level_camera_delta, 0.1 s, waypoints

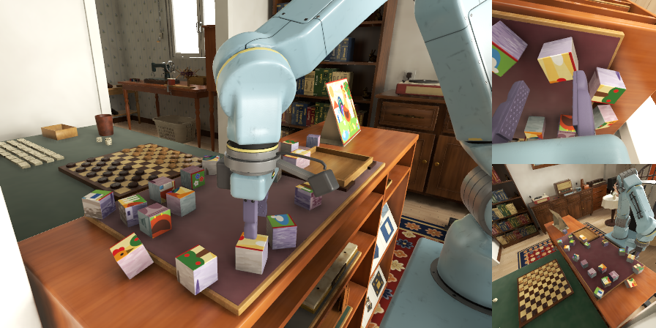R 9 222 357, 0 100 0, -27 0 -96, 52. Base. Camera 309, 0 34 94, 100 0 0

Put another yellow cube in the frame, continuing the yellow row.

R499504498500500500500
